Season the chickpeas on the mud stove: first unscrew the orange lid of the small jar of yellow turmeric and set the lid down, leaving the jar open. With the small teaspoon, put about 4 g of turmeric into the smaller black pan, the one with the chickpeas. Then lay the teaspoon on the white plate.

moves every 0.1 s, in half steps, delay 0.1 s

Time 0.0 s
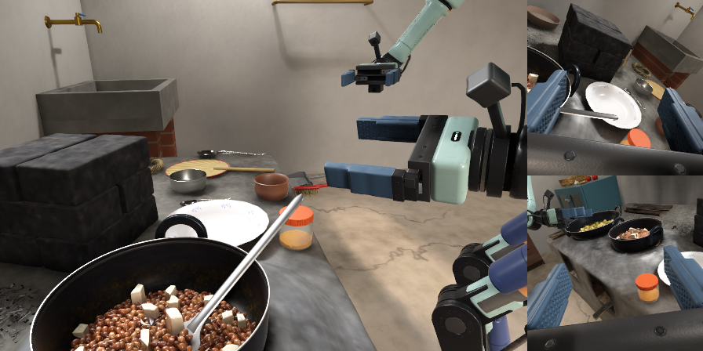C519 R557516468450507414414505550094e630454498 L522526356417507556551469580094e556454295

hold
R498500496500502500500 L496498504494500500500
R494500490502504498500 L488496508484502502500
R484500478504508498500 L474490520464506506500
R474500466506512496500 L460484530444510509500
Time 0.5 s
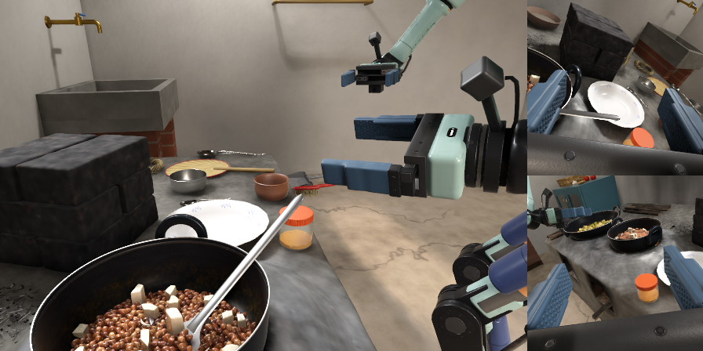C519 R557516467449508415415505552094e630454498 L521525357418509556552474581094e555452296

R465500450506518496500 L446476543424518511500
R459502442508522494500 L439470553408524513500
R455502436508524494500 L439468559398530515500
R451502433510524494500 L443466561396536515500
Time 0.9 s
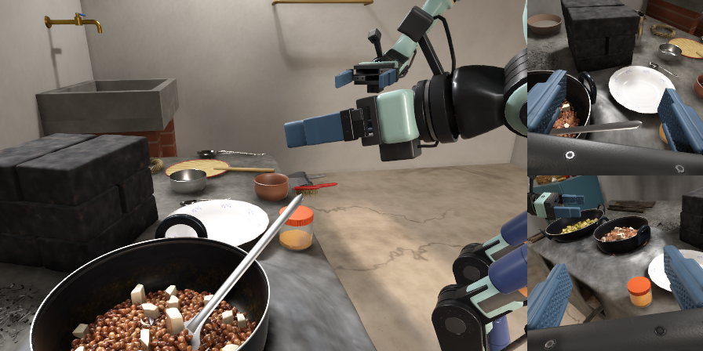C519 R550516458440513421421505561094e630449497 L511521365423530555562518577094e551435310

R453502433510524494500 L451466563398544513500
R453500433510526492500 L459464562402550511500
R455500434510526492500 L469464564404558509500
R453500435510526492500 L475464564408564507500
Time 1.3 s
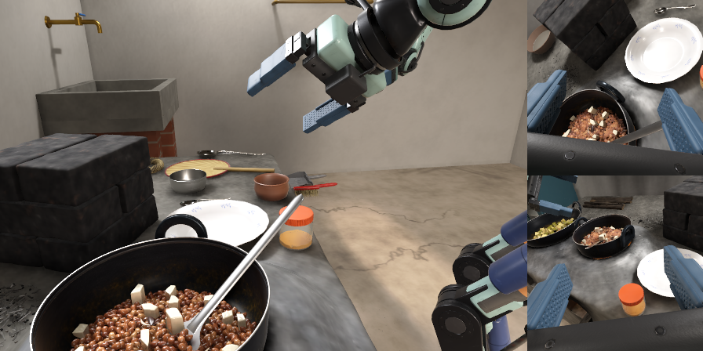C519 R542516446429520433432504573094e629446495 L502515376433557548574560532094e557412332

R463502444508520494500 L485470554426556503500
R476502462504514496500 L494480538452540501500
R486502480504508498500 L500490522472526498500
R490500486502506498500 L500494514480520498500
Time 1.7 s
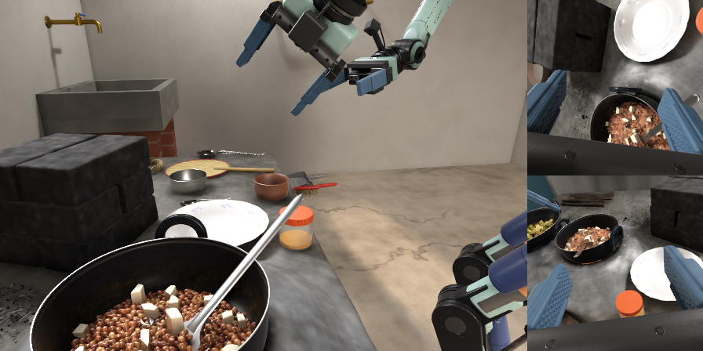C519 R536517437422525442441503581094e626446494 L500510385445574539574565481094e565403341

R488498486502506498500 L498494514482518498500
R488500484502506498500 L500494514482518498500
R490500484502506500500 L500492516482518500500
R490500486502506500500 L500492516482518500500
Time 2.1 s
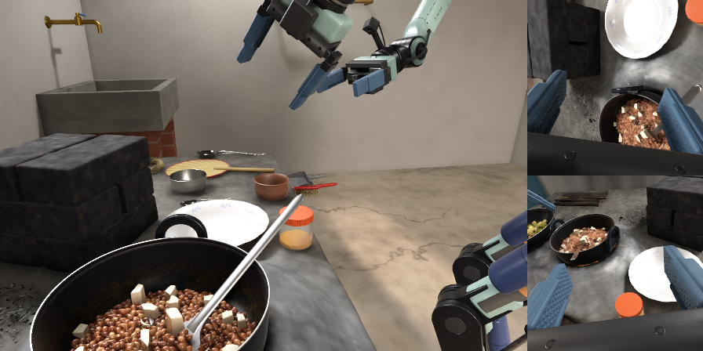C519 R534517434421527445444502583094e624446493 L500509388450579536571561465094e566402343

R490500486502506500500 L500492516482518500500
R488500482502506498500 L502488522478524498500
R486500478502508498500 L504484528472534496500
R484500476504510498500 L506480536468540496500
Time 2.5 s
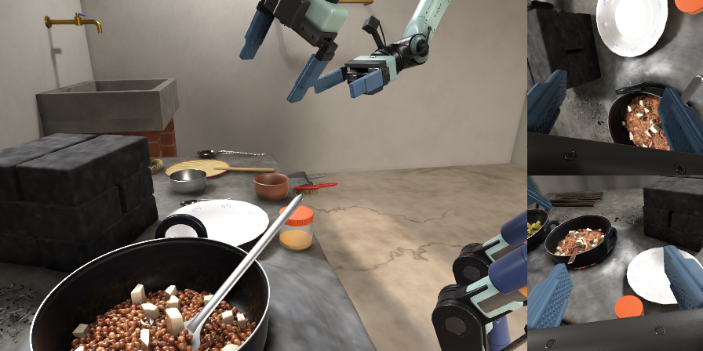C519 R532517431419528449447502585094e622446491 L500507391456583533566555449094e567401346

R484502476504510498500 L506480538464544494500
R484500476504510498500 L513476548458558492500
R486500480502508498500 L521468562452576487500
R490500486502506498500 L533462576450592483500
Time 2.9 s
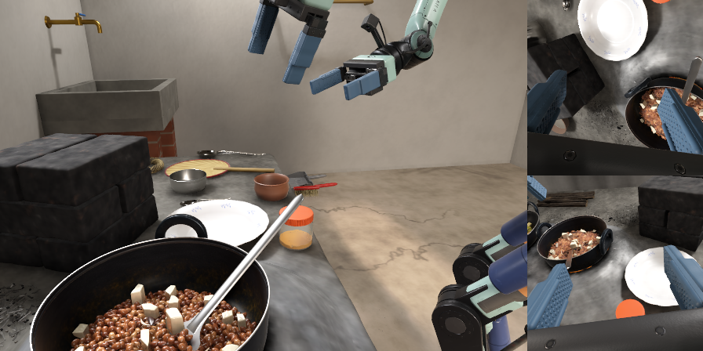C519 R529517427416530454452500588094e616444487 L502503399468592524546537420094e567400350

L541458580452598477500
L545462576460592476500
L543466564468582476500
L537474548478562480500
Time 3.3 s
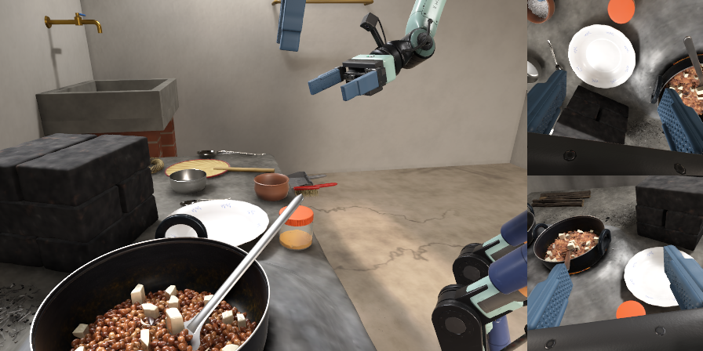C519 R528517426416531456454500589094e614442485 L509496412490599508495508400094e562403359

L526482534484544484500
L514490518492524492500
L506496508496510496500
hold
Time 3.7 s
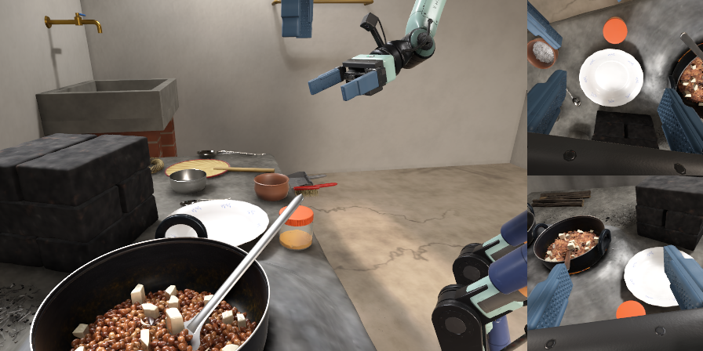C519 R528517426416531456454500589094e614442485 L513493418500600500470500405094e558406365

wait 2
R500502500 L500502500
R500508498e502506498 L500508498e496512494
R502518498e500512490 L502518498e496524492
R502530498e502520484 L502530498e496540490
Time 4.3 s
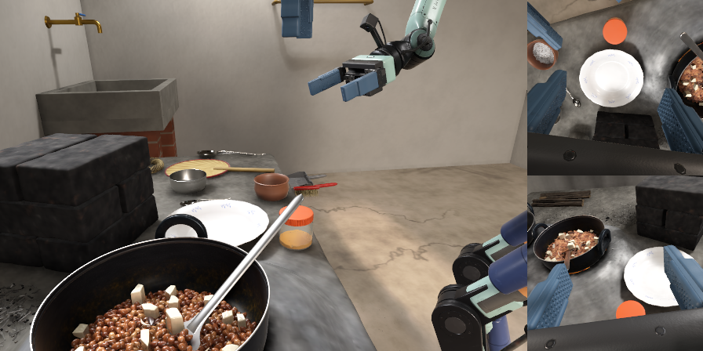C519 R528518426416531456454500589094e614443485 L513493418500600500469500405094e558407365

R502536498e504526480 L502538498e498550492
R500546500e504536480 L500546500e498560492
R500554500e502546482 L500556500e496564494
R498562502e498552484 L500562500e494564496
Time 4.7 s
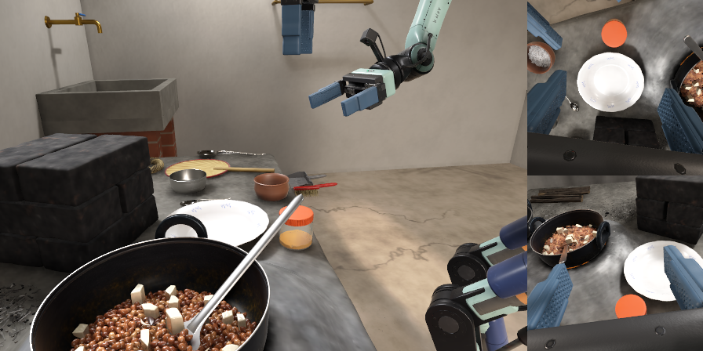C519 R528525425416531456454500589094e614448481 L513501418500600500470500405094e558415363

R500558500e498550488 L498558500e494560496
R498554502e500548490 L498552502e496556496
R500548500e502544492 L498548502e498554498
R498548502e500546492 L500550500e498554498
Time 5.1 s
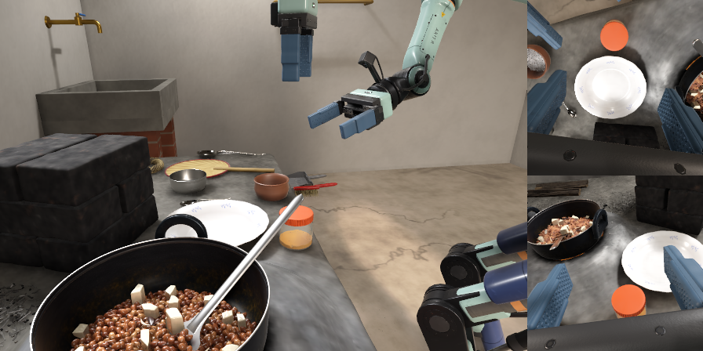C519 R528535425416531456454500589094e614457479 L513511418500600500470500405094e557426362

R500550500e500546492 L500552500e496554498
R498550500e500546494 L500550500e496554498
R500552500e498548494 L500550502e496554498
R500550502e500546496 L498548500e498554498
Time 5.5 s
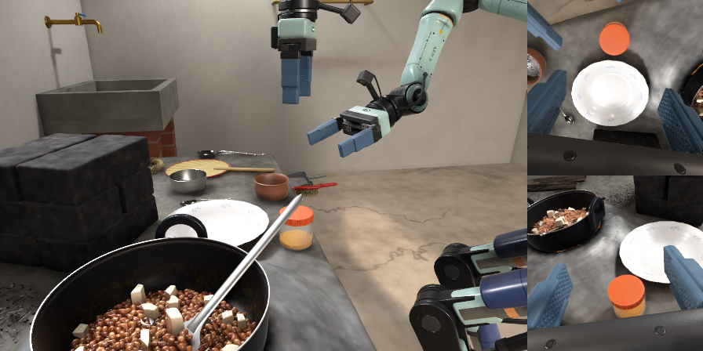C519 R528545425416531456454500589094e614465478 L513521418500600500470500405094e556436362

R500552502e498548496 L498552500e496554498
R498552500e496548496 L498554500e496554498
R498552500e496548496 L500552502e496554498
R498552500e496548498 L500552502e496554498
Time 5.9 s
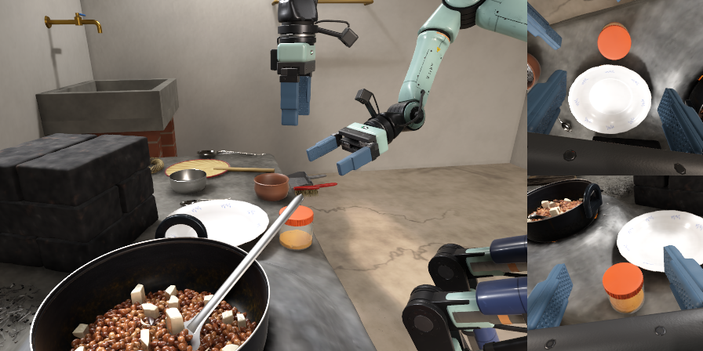C519 R528554425416531456454500589094e613474477 L513530418500600500470500405094e556445361

R500550502e498546498 L500548500e498552498
R500550500e496546498 L500550500e498552500
R500550500e496546498 L498548500e498552500
R500552500e494548500 L498552500e496554500
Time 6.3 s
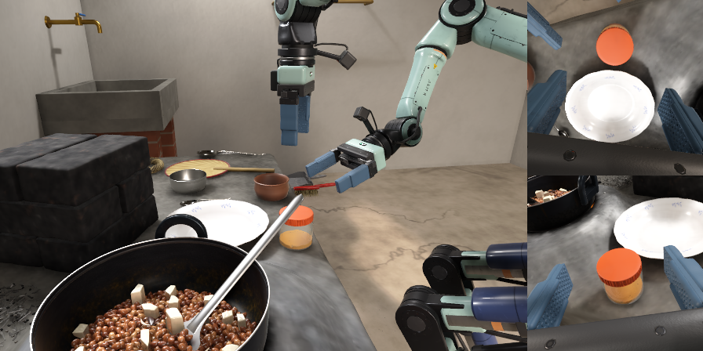C519 R528563426416531456454500589094e613483476 L513539418500600500470500405094e555455361

R500550500e496546500 L500550500e496552498
R500548500e496544500 L500550500e496552498
R498548500e494544500 L500548500e498550498
R498548500e492544500 L500548500e498548498
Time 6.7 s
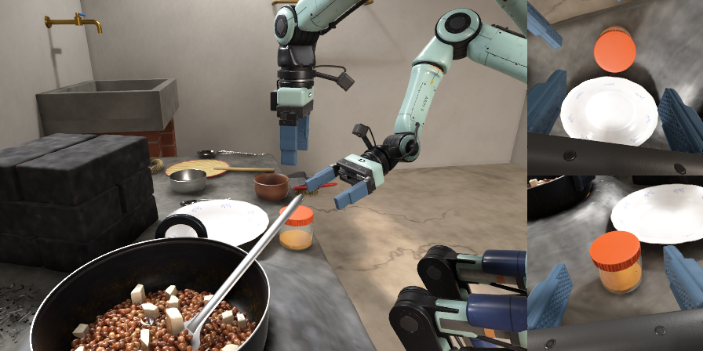C519 R528572426416531456454500589094e612491476 L513548418500600500470500405094e555464361

R500548500e492542500 L500546500e498546498
R500542500e492538498 L500542500e498544498
R502536500e494532498 L502536500e500540498
R500526500e496522496 L502528500e500530498
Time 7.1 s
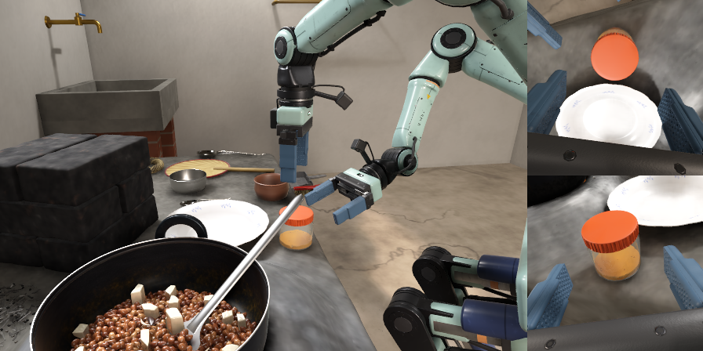C519 R527580426416531456454500589094e610499476 L513556418500600500470500405094e554473360

R502518500 L502518498e498518498
hold
L500504500
hold
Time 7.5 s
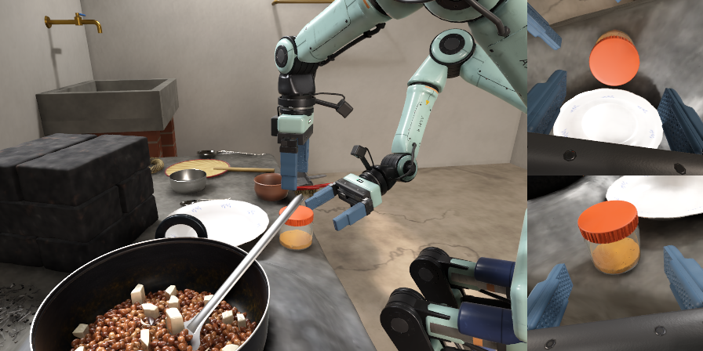C519 R528583426416531456454500589094e610502476 L513559418500600500470500405094e554477360

hold
hold
R492508496 L500508500
R482514490500500500490 L502516500
R468524480 L504532500
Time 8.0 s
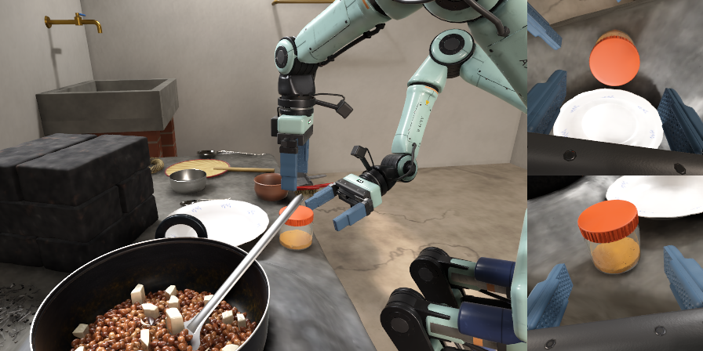C519 R527583426415531456454500589094e609502476 L513559418500600500470500405094e554477360

R454528475 L504544500
R446528469 L504556500
R440522467 L504558500
R444512469 L504560500
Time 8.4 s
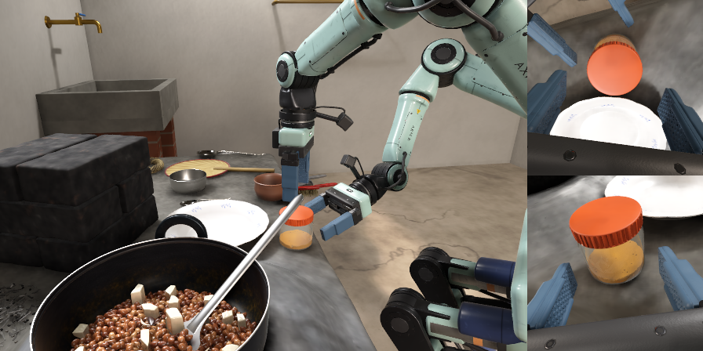C519 R520588421416531456454500589084e603508473 L514566418500600500470500405094e552479361

R452508475 L502556500
R466504484 L500548500
R480502490 L500538500
R490500494 L500524500
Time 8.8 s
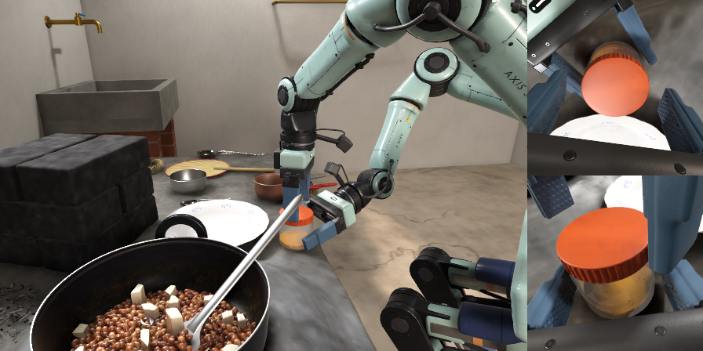C519 R511590417416531456454500589084e598512469 L514577418500600500470500405094e549482362

L500514500
hold
hold
R500500502500500500460 L500500502500500500460
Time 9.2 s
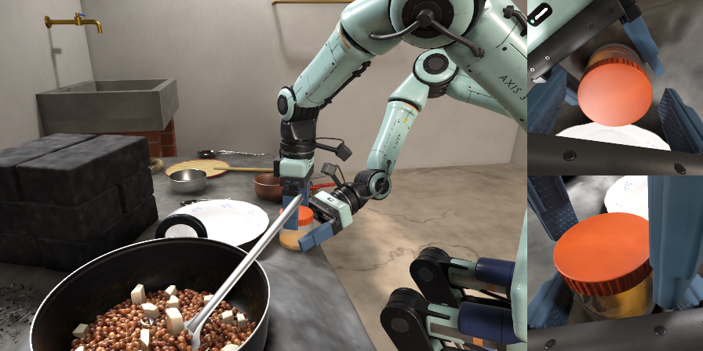C519 R510590416416531456454500589084e597513468 L514580418500600500470500405094e548484363

R500500502500500500460 L500500502500500500460
R500500502500500500460 L500500502500500500460
R500500500500500500490 L500500500500500500490
R500500500500500500490 L500500500500500500490
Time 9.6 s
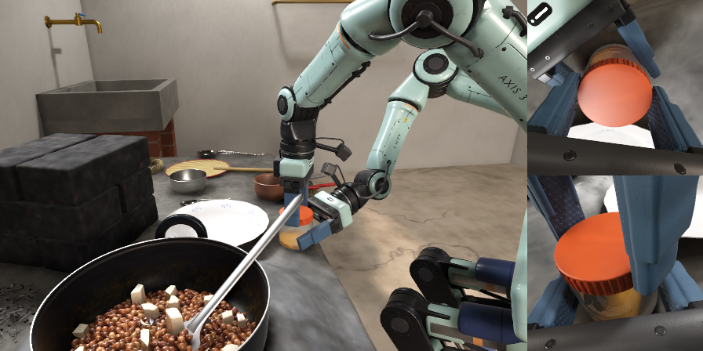C519 R510590416416531456454500589073e597513468 L514580418500600500469500405069e548484363

R500500500500500500490 L500500500500500500490
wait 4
L500500500500482500500
L500500500500462500500
L500500500500428500500
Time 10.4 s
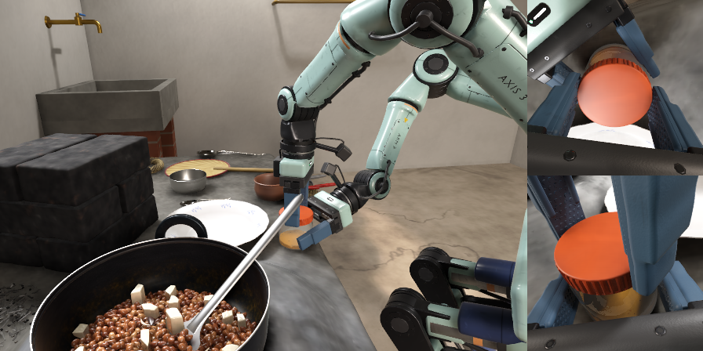C519 R510590416416531455453500588073e598513468 L514580418500600500470500405069e548484363

L500500500500400500500
L500500500500378500500
L500500500500370500500
L500500500500370500500
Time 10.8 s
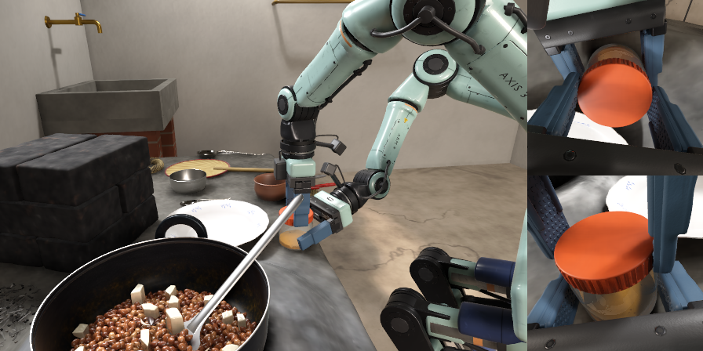C519 R510590416416531455453500588073e598513468 L514580418500600500523500403069e549483364

L502500498500370500500
L502500498500370500500
L502500498500370500500
L502500500500372500500
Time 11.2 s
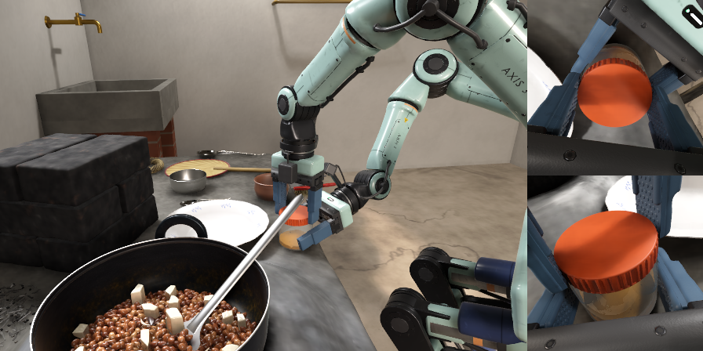C519 R510590416416531456453500588073e597513468 L514580418500600500586500449069e550481366

L502500500500372500500
L502500500500370500500e512492516
L502500498500370498500
L502500498500370498500
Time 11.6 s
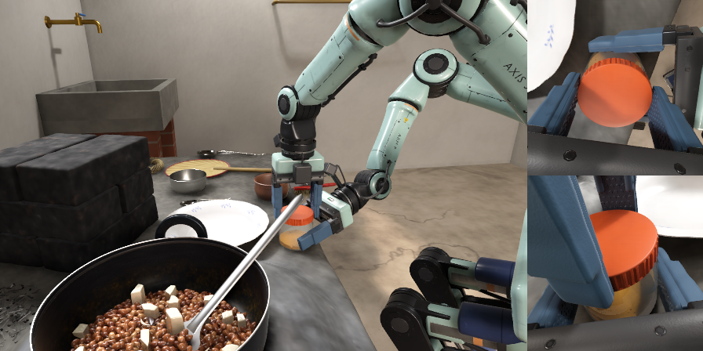C519 R510590416416531456453500588073e598513468 L514580418499600500597501526069e552480368

L504500498500372498500
L504500500500372498500
L504500500500372498500
L504500500500370498500
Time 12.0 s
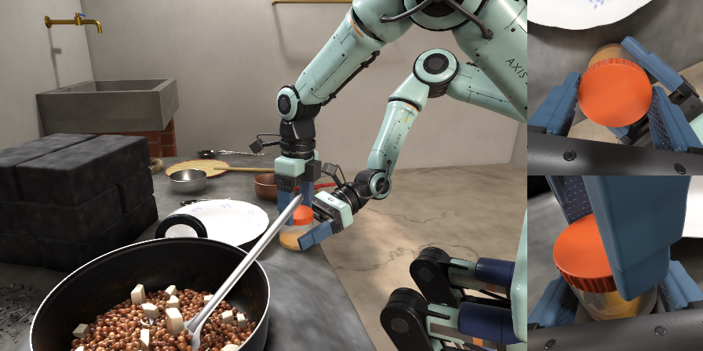C519 R510590416416531456453500588073e598513468 L514579418499600501549500587069e553479370

L504498500500370498500
L504498500500370498500
L504498502500372498500e500500502
L504500502500372498500
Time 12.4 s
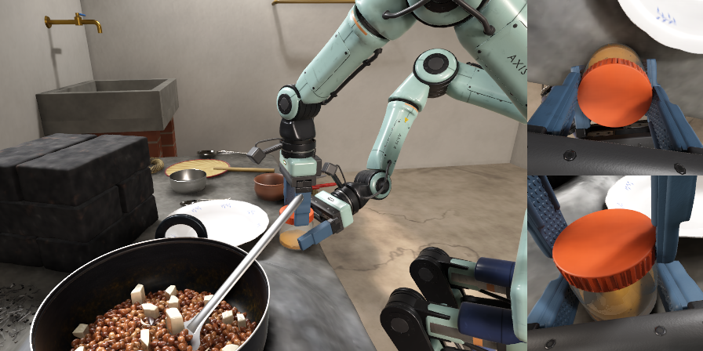C519 R510590416416531456453500588073e598513468 L514579418499600500471499596069e555478372

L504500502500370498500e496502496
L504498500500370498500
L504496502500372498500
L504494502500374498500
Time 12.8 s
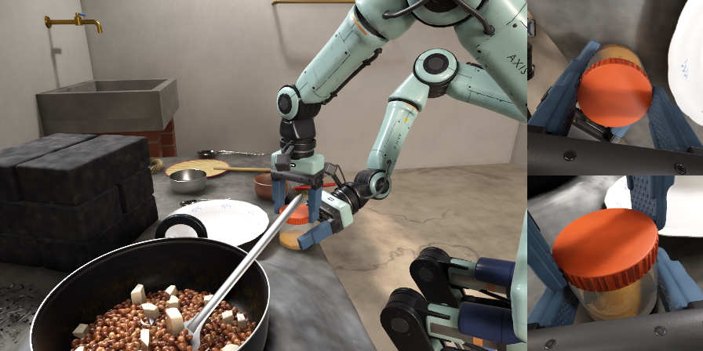C519 R510590416416531456454500589073e598513468 L514579418499600500411499545069e555478371

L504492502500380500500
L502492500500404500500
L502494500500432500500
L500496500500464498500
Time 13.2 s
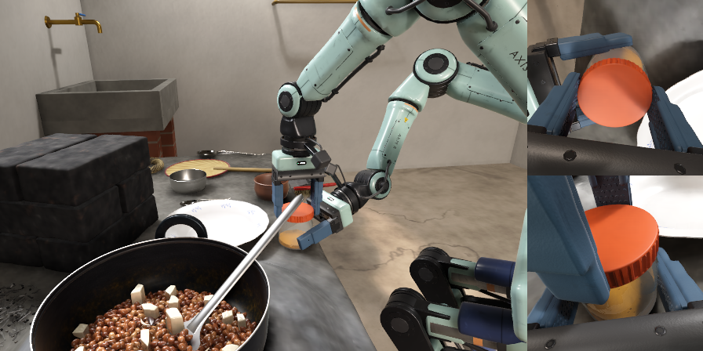C519 R510590416416531456454500589073e598513468 L514578418499600500403499474069e557477373

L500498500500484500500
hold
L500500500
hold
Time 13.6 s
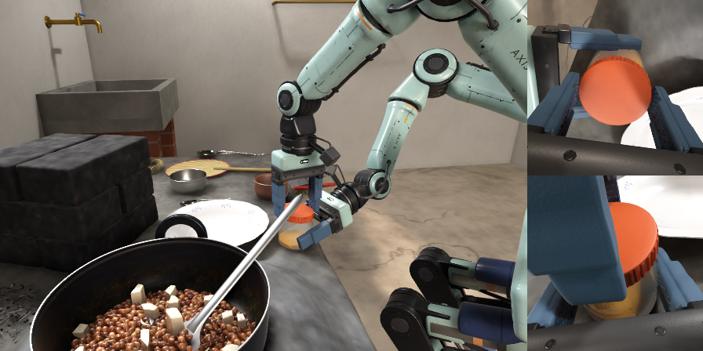C519 R510590416416531456454500589073e598513468 L514578418500600500409500459071e557477373

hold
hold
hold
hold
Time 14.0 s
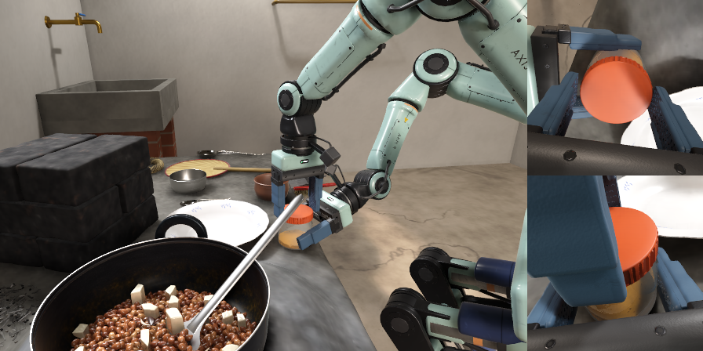C519 R510590416416531456454500589072e598513468 L514578418500600500409500459073e557477373

hold
L502492502500500500490
L502484502500502500490
L500470508500506498490
